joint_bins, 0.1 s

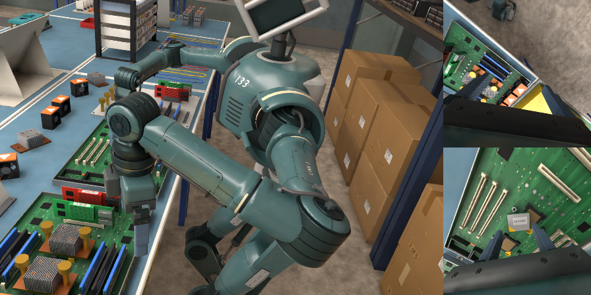R joints 76 47 -84 112 -103 85 119, 430 -166 52, 7 6 -100, -80 -59 -9, 60. L joints 103 85 -82 114 -80 108 -134, 351 408 219, 0 0 -100, -26 97 0, 110. Torso joints 369. Base. Camera 312 913 679, -16 -85 -50, -99 12 12

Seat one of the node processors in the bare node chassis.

127 130 128 130 125 127 136 138 128 128 128 128 128 128 128 255 128 128 128 128
